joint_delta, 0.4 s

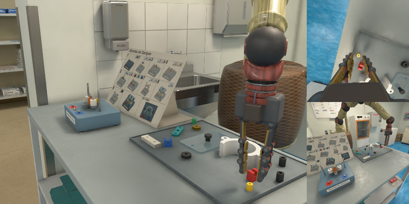R joints -17 43 24 64 0 48 16, 721 211 69, 0 0 -100, 1 -100 0, 31. Torso joints 310. Camera 1337 393 401, -76 -58 -28, -61 79 0

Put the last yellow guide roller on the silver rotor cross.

R502499501501500499498500
